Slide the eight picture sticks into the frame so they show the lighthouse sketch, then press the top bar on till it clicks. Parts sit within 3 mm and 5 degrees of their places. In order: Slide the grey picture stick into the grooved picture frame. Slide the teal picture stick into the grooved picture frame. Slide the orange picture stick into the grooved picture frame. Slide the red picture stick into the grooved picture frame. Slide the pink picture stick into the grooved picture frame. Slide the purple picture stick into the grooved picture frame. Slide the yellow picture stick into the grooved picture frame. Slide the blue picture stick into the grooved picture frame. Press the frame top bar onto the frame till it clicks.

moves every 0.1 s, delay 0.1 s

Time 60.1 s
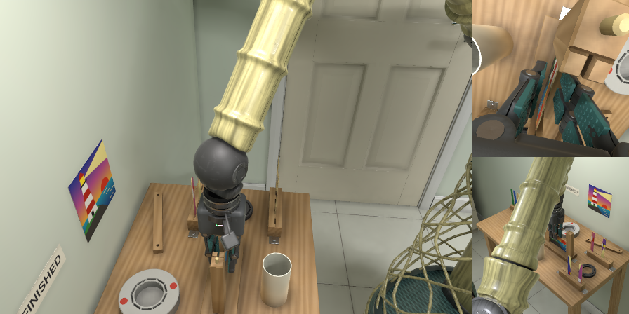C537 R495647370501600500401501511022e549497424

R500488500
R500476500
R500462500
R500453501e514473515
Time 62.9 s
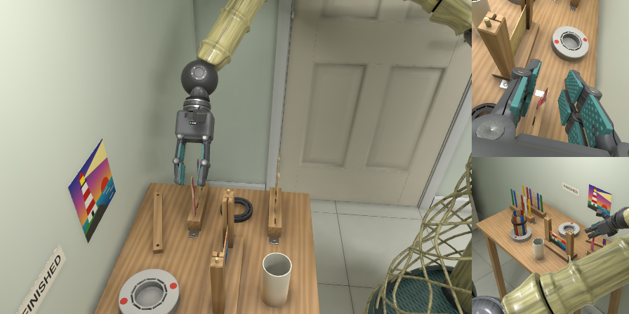C537 R477633412493570429401501511036e548522524

hold
R501499499
hold
hold
R500500499500500500479
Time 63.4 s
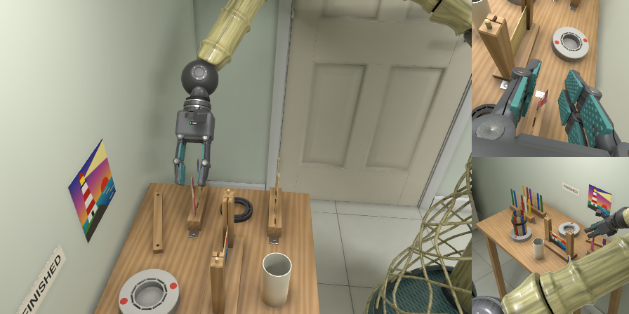C537 R477633412493570429401501511036e548521523

R500501498500500500464
hold
hold
hold
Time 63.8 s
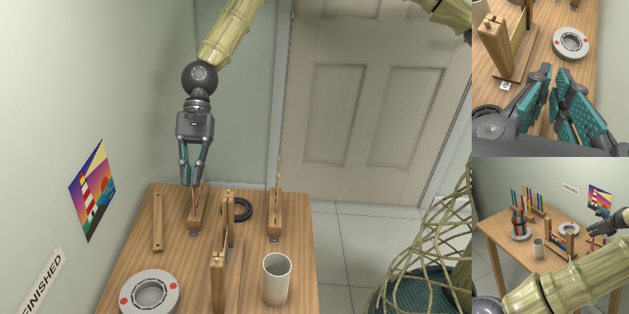C537 R477633411493570429401501511001e548522523

R501498500
R501488500
R500476500
R500464500
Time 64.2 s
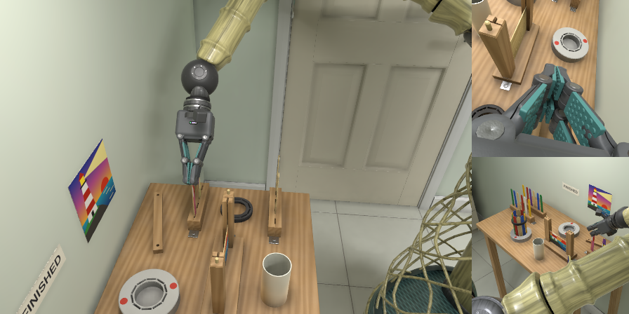C537 R477631411493570429401501511000e548520524

R500456499
R501450499501500500500e516470501
R501446499
R501445498501500500500
